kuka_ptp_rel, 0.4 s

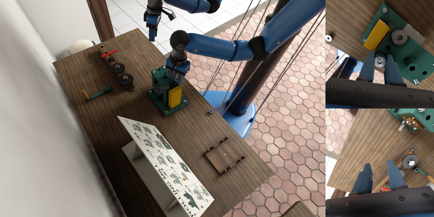R joints 0 12 109 0 -114 38, 512 -215 241, 12 0 -99, 61 79 7, 34. L joints -23 17 89 0 -106 -124, 503 37 172, 0 0 -100, 54 -84 0, 24. Torso joints 833. Base. Camera 806 558 880, -21 -49 -85, -91 42 -1

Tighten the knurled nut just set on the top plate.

R: PTP_REL {A1 -0.03, A2 0.04, A3 -0.07, A4 -0.01, A5 0.02, A6 0.02}
L: PTP_REL {A1 0.04, A2 0.02, A3 -0.06, A4 0.05, A5 0.11, A6 -7.63}
L: GRIP(0.0)
